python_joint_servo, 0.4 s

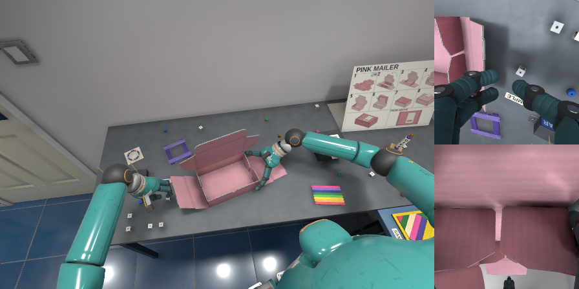R joints 57 36 -52 82 92 -55 -145, 493 12 30, 2 72 -69, -100 -2 -5, 126, tips 0 -92 134, 12 73 147, -12 78 143. L joints 63 80 -53 90 103 -77 -67, 487 369 134, 7 -26 -96, -2 96 -26, 14, tips 0 15 144, 12 -16 145, -12 -16 146. Torso joints 478. Base. Camera 146 251 848, 54 -16 -83, -36 -93 -5
right.servo_j([0.991, 0.629, -0.903, 1.439, 1.614, -0.968, -2.525])
right.gripper.move(0.126)
right.move_thumb(0.000, -0.092, 0.134)
right.move_index(0.012, 0.073, 0.147)
right.move_middle(-0.012, 0.078, 0.143)
left.servo_j([1.093, 1.400, -0.931, 1.563, 1.790, -1.341, -1.166])
left.gripper.move(0.014)
left.move_thumb(0.000, 0.015, 0.144)
left.move_index(0.012, -0.016, 0.145)
left.move_middle(-0.012, -0.016, 0.146)
torso.move(0.478)
base.move(0.000, 0.000, 0.000)

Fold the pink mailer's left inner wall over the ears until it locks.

right.servo_j([0.987, 0.625, -0.906, 1.435, 1.610, -0.963, -2.530])
right.move_thumb(0.000, -0.079, 0.142)
right.move_index(0.012, 0.051, 0.151)
right.move_middle(-0.012, 0.074, 0.146)
left.servo_j([0.916, 1.390, -0.907, 1.450, 1.943, -1.152, -1.437])
left.gripper.move(0.022)
left.move_thumb(0.000, 0.020, 0.145)
left.move_index(0.012, -0.019, 0.147)
left.move_middle(-0.012, -0.019, 0.147)
